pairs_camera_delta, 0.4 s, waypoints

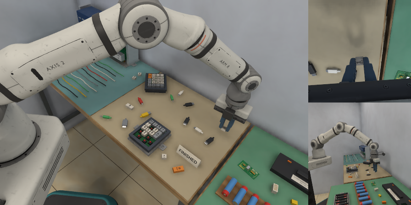R 263 88 802, -4 72 70, 80 44 -41, 16. Base. Camera 1479, 4 -72 -69

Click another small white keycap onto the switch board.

position x=-71 y=-23 z=-28 rotation rx=-0.9 ry=+16.5 rz=+16.3 grip=-3 | base forward=+0 left=+0 turn_left=+0.0
